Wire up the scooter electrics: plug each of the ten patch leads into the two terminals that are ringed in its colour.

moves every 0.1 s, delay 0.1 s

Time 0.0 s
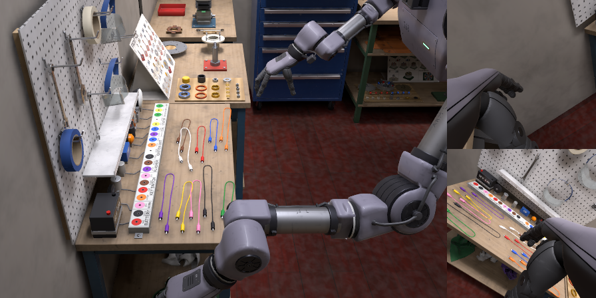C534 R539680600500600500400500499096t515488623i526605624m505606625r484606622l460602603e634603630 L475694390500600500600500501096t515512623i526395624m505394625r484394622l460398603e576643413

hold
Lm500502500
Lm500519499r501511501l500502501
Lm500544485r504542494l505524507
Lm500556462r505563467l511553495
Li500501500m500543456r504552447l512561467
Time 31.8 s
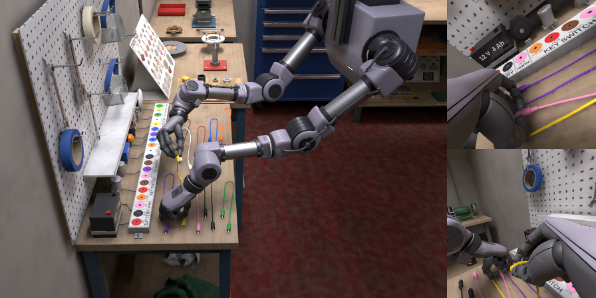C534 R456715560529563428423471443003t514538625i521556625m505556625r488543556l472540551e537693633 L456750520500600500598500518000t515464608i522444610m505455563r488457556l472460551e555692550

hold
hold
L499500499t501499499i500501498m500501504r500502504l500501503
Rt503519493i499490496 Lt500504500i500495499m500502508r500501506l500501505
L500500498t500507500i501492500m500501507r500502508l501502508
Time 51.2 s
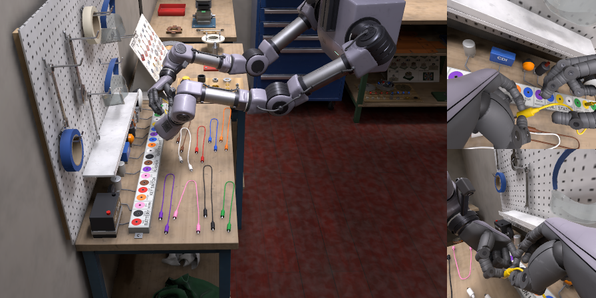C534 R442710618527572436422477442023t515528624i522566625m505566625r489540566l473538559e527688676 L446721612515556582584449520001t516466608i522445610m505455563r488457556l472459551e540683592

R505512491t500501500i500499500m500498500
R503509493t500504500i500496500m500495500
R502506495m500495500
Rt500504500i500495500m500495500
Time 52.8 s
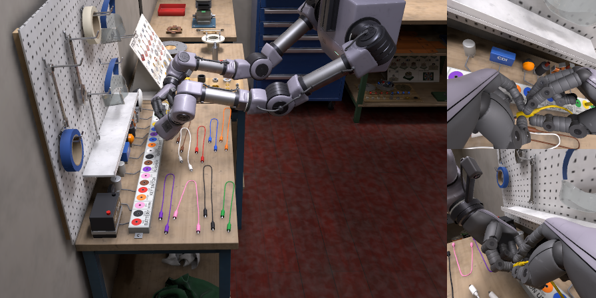C534 R444715615526573436422477442003t515537624i521555625m505555625r489540562l473538556e529690674 L445721612514556582584449520001t515466608i522445609m505455563r488457556l472459551e540683592

L500501499t500499500i500501500
Rr500501497l500501498 Lt500501500i500499500
L500501499t500501500
Rr500501498l500501498 L501501496t500501500i500498500
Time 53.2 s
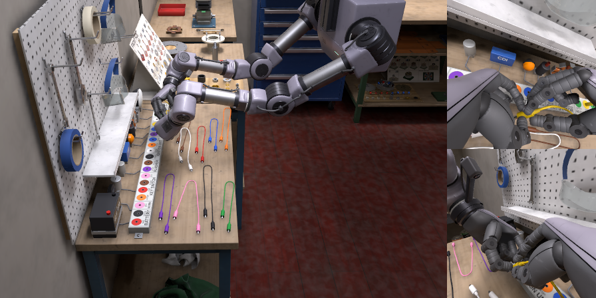C534 R444715615526573436422477442003t515537624i521555625m505555626r489540558l473538554e529690674 L445721612514556582584449520002t515467608i522445610m505455563r488457556l472459551e540683592

L501499490t500501500i500498500
Rr500501499l500501498 L500498485t500505500i500495500m500500501
L499496482i500493500m500501505r500502504l500501504
R498499503503503499500 L500496483t500503500m500501506r500501505
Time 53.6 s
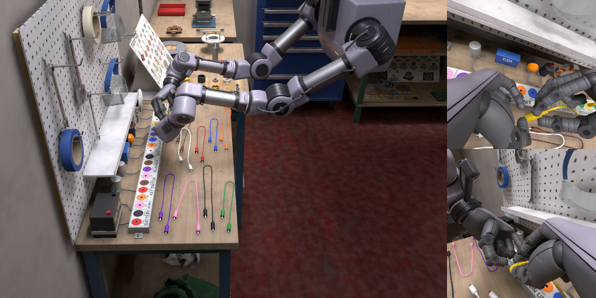C534 R444715615526572436422477442003t515537624i521555625m505555626r488541557l472539552e529690674 L445720608514556582584449520007t515470608i522441610m505455563r488457556l472459551e540683589

R495497508507507496500r500501499l500501499 L500497485m500500506r500501505l500501504
R493496513512511493500 L500498491m500500506r500501505l500501504
R490495519516514492500 Lm500500505r500501505l500501504
R488495524519517492500 Lm500500504r500501504l500501504
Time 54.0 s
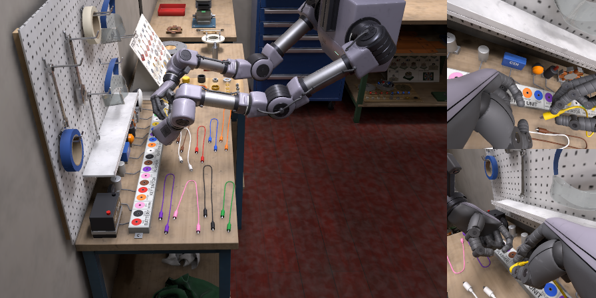C534 R442714619525578442415489449003t515537624i521555625m505555626r488543556l472540551e530690672 L445719602514556582584449520010t515472608i522436610m505456571r489459563l473461556e540682586

R487496526520519492500 Lt500499500l500501502
R487498527520521494500 Lr500501501l500501501
R487500528520522496500
R488502529520523498500
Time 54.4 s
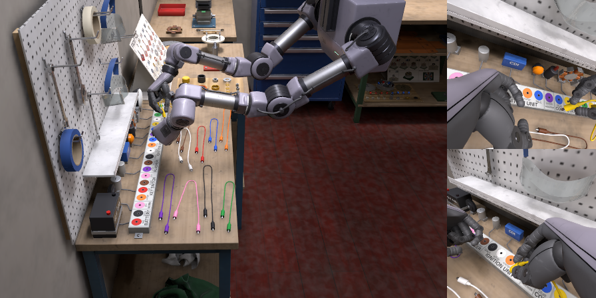C534 R437713630519589459404509474003t515537624i521555625m505555626r488543556l472540551e529687668 L445719602514556582584449520010t515471608i522436610m505456574r489460566l473462559e540682585

R488505529519523500500
R488507528518522502500
R489509528518522504500
R489511526517522507500
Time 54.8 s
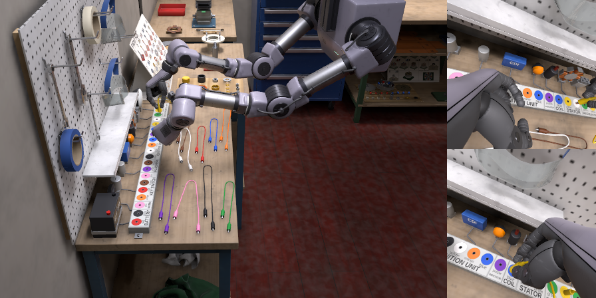C534 R432715643509597478401511509003t515537624i521555625m505555626r488543556l472540551e529685664 L445719602514556582584449520010t515471608i522436610m505456574r489460566l473462559e540682586

R491514521515519508500
R493518516512515507500
R494523511508510505500
R496525506505505504500
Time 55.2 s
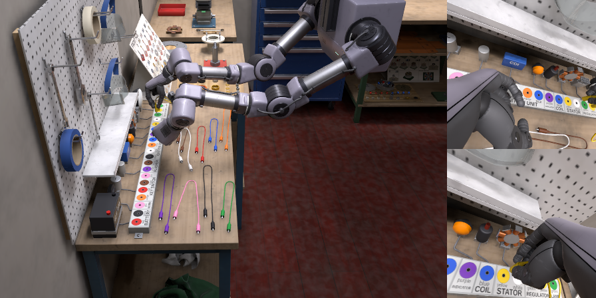C534 R428721652496600496406498535003t515537624i521555625m505555626r488543556l472540551e531685662 L445719602514556582584449520010t515471608i522436610m505456574r489460566l473462559e540682586

R497525502
R499521500
R499515500
R499508501
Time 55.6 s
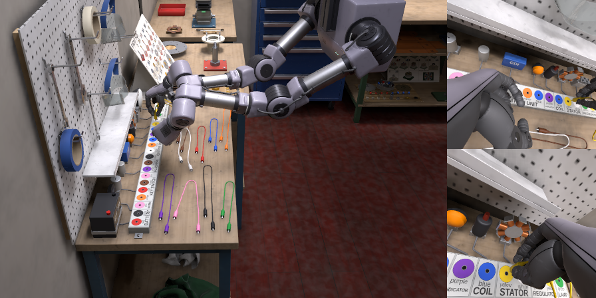C534 R426731653494600499407495537003t515537624i521555625m505554626r488543556l472540551e532686663 L445719602514556582584449520010t515471608i522436610m505456574r489460566l473462559e540682586

hold
R500501500
hold
hold
hold
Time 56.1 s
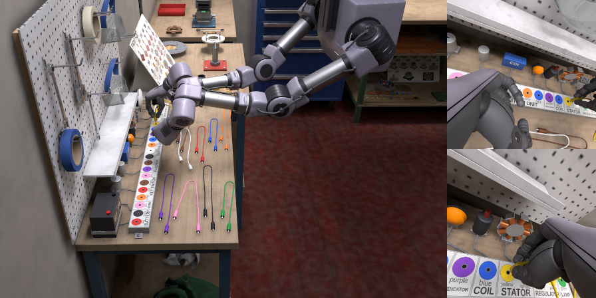C534 R426732653494600499407494537003t515537624i521555625m505554626r488543556l472540551e532687663 L445719602514556582584449520010t515471608i522436610m505456574r489460566l473462559e540682586

R500501499502501499500t503524490i499487495m500487493
R500504498503500498500t505533484i499482492m500483490
R500506498t505534483m500482490
R500508499i498482492
R502510500
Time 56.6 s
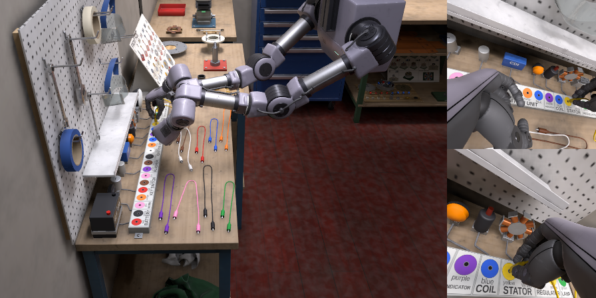C534 R426734652496600502407495537002t515538624i521555625m505554626r488543556l472540551e531685663 L445719602514556582584449520010t515471608i522436610m505456574r489460566l473462559e540682586

R504511500
R505513499
R507515499 L501501500
R508516499
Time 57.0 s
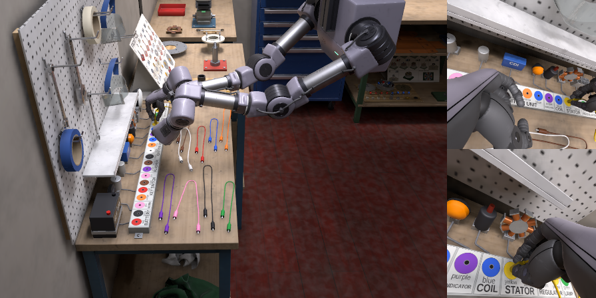C534 R426736653495600502407494537002t515538624i521555625m505555626r488543556l472540551e531686663 L445719603514556582584449520010t515471608i522436610m505456574r489460566l473462559e540682586

R509517499i498480491m500481489
R509518500
hold
hold
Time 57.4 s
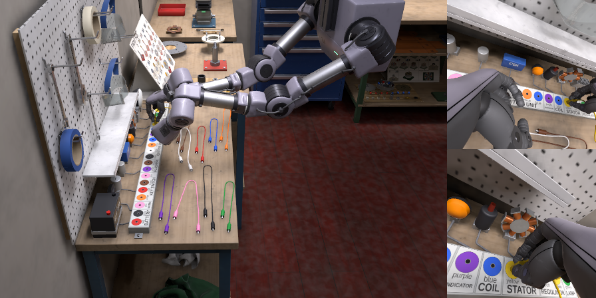C534 R426737652493600502407493536002t515538624i521555625m505555625r488543556l472540551e532687663 L445719603514556582584449520010t515471608i522436610m505456574r489460566l473462559e540682586

R507512500 L504502488493499500500
R505508500t503526489i499485494m500486493 L506503476485499501500
R502503500t501509497i500495498m500495498 L507504465478498502500
R500499500t500499500i500500499m500500499 L507505460475498503500
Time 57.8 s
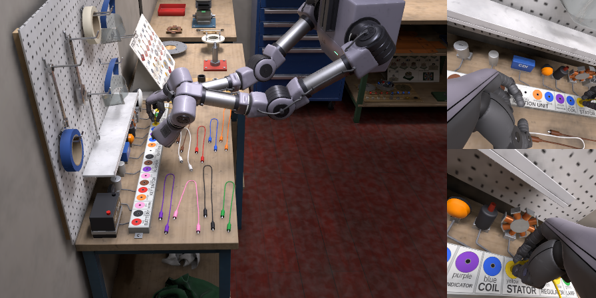C534 R426736652494600502407494537002t515538624i521556626m505555626r488543556l472540551e532686663 L446720596513567573584454527010t515471608i522436610m505456574r489460566l473462559e540683586

R500499500i500501500 L507506456472498503500
R500497500t500499500m500501500 L507507454471498503500
R500492500 L506508454470498504500
R499485499t500498500i500502500m500502500 L505509455470498504500
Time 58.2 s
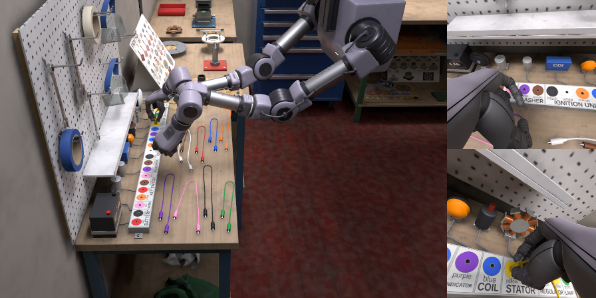C534 R426736653496600502407495537007t515536624i521558626m505557626r488543556l472540551e530685663 L448724576507590543585472545010t515471608i522436610m505456574r489460566l473462559e543686587

R500480499499500499500t500494500i501506499m500508499r500499503l500499502 L505510459472498503500
R500476499498498498500t500492500i501508499m500509499r500498506l501498505 L505509463475498503500
R502476497495495496500r500497507l501497506 L504508472481499502500
R504477493491491493500t500497500i500503500m500502500r500499506l500498506 L502506482488499501500
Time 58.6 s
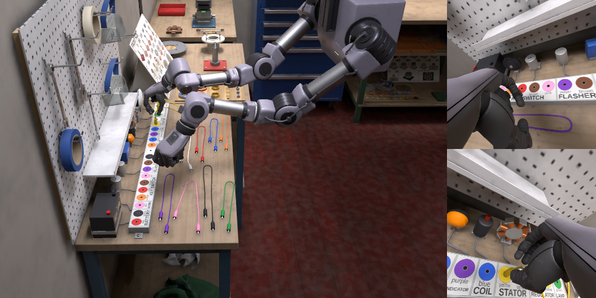C534 R427727652497600500406498535019t515530624i522564625m505564625r488541560l473539554e530685662 L450727559501600508584495553009t515471608i522436610m505456574r489460566l473462559e547691588

R505478488486487491500r500500504 L501503491494499501500
R506478484483483491500r500500503l500500503 L500501497
R507481481482480492500 L500501500499500500500
R508483479481479494500
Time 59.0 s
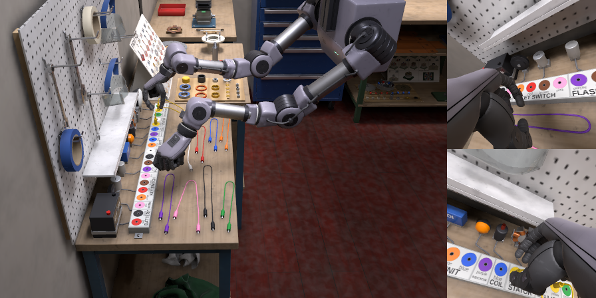C534 R429718646510598481402513515022t515528624i522566625m505565625r489540565l473537559e528683664 L450729555500600500584500554009t515471608i522436610m505456574r489460566l473462559e548693588

R507484477480478497500
R507485476479478500500
R508487476480479502500
R508488478480479504500
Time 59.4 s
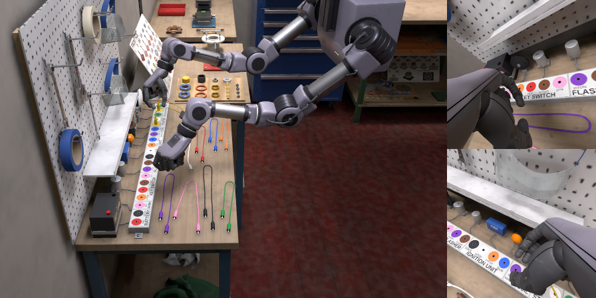C534 R433711634523588458404514476022t515528624i522566625m505565625r489540566l473537560e524682671 L450729555501600500584500554009t515471608i522436610m505456574r489460566l473462559e548692588

R509490479479479506500
R508492481479481508500
R508494483481483508500
R508496486483485508500
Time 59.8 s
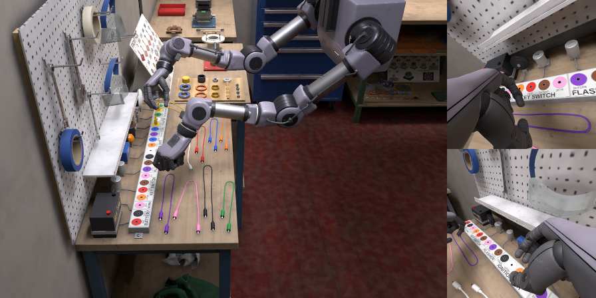C534 R437707626528578444413496451022t515528624i522566625m505565625r489540566l473537560e523683675 L450729555501600500584500554009t515471608i522436610m505456574r489460566l473462559e548692588

R506497490487489507500
R504499494491493505500
hold
hold
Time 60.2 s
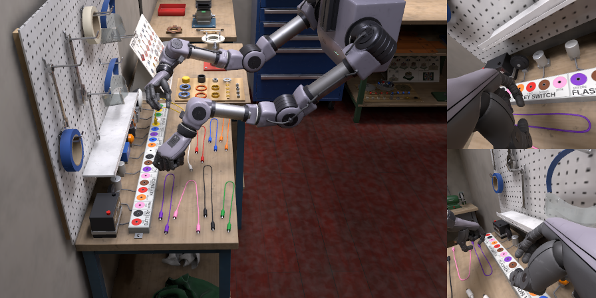C534 R439705622530571437422480441022t515528624i522566625m505565625r489540566l473537560e522683679 L450729555501600500584500554009t515471608i522436610m505456574r489460566l473462559e548692588

R499500500499500500500
hold
hold
hold
B496492498
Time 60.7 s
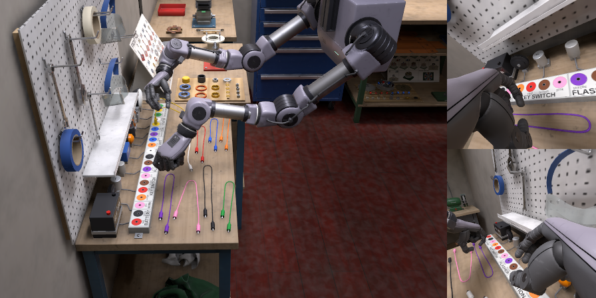C534 R439705622530570436422479441022t515528624i522566625m505565625r489540566l473537560e522683679 L450729555501600500584500554009t515471608i522436610m505456574r489460566l473462559e548692588

B489479494
B481464491
B476454488
B474451487
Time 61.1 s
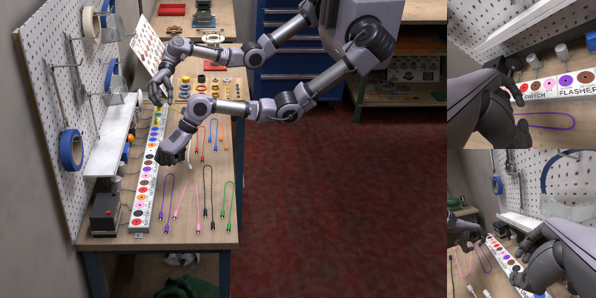C534 R441705632529570435421479442022t515528624i522566625m505565625r489540566l473537560e525683688 L451728565501600500585500553009t515471608i522436610m505456574r489460566l473462559e550692597

B476453487
B481463490
B487475494
hold
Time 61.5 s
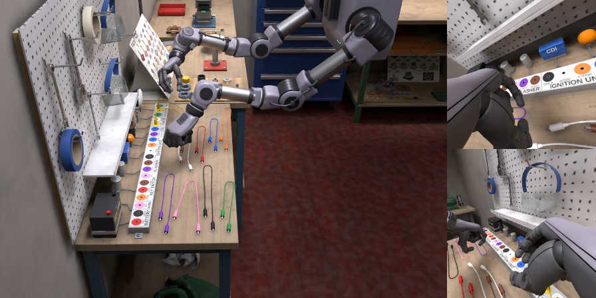C534 R448705661527571434419479445022t515528624i522566625m505565625r489540566l473537560e534683714 L455729594501600500587500550009t515471608i522436610m505456574r489460566l473462559e555692622

hold
hold
hold
hold
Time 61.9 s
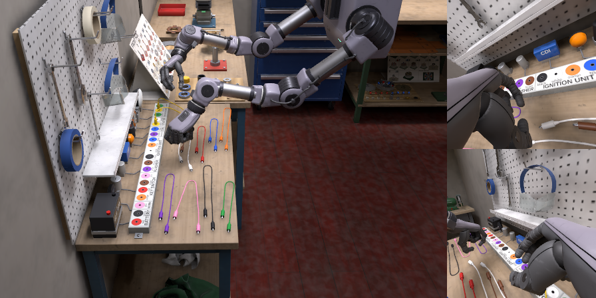C534 R448705661527570434419479445022t515528624i522566625m505565625r489540566l473537560e534683714 L456729594500600499587500550009t515471608i522436610m505456574r489460566l473462559e555692622

hold
hold
L500515500
L499530501
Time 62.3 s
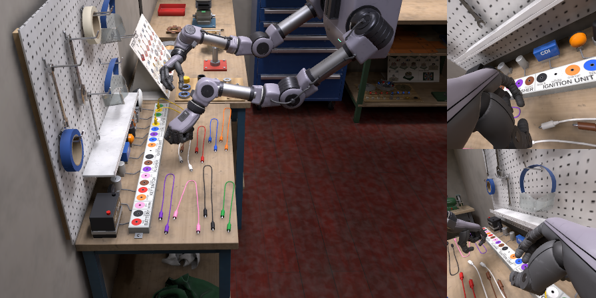C534 R448705661527570434419479445022t515528624i522566625m505565625r489540566l473537560e534683714 L455729594500600499587500550009t515471608i522436610m505456574r489460566l473462559e555693622

L500542501
L499540501500500501500
L499534501
L500525500
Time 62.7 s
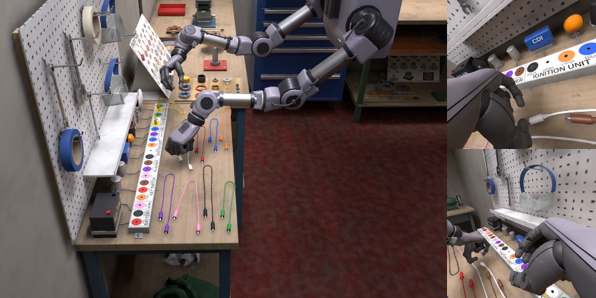C534 R448705662527570434419479445022t515528624i522566625m505565625r489540566l473537560e534683714 L455745595500600500587500550009t515471608i522436610m505456574r489460566l473462559e556693621

L500515500
L500509500
hold
hold
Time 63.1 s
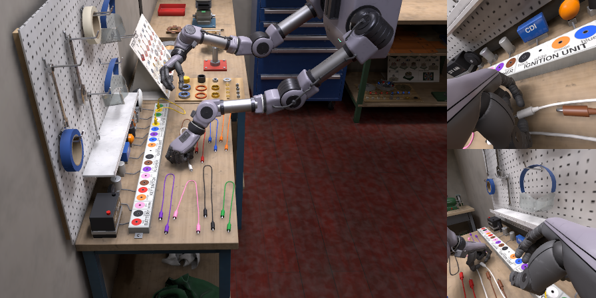C534 R448705662527570434419479445022t515528624i522566625m505565625r489540566l473537560e534683714 L455751595500600500587500550009t515471608i522436610m505456574r489460566l473462559e556693621

hold
L500502500
L500503500t501500500
Li500499500
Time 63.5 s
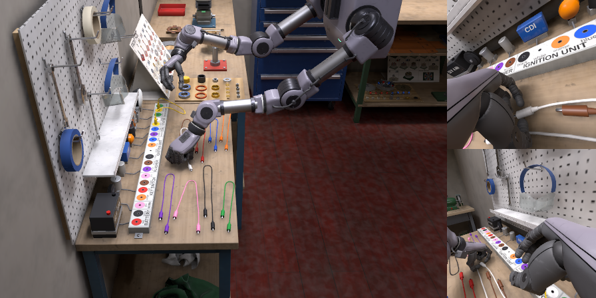C534 R448705662527570434419479445022t515528624i522566625m505565625r489540566l473537560e534683714 L455751595500600500587500550010t515471608i522437609m505456574r489460566l473462559e556693621

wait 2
L501503500t500497501i499503501
L501503499t500495501i499504501
hold
Li499505500
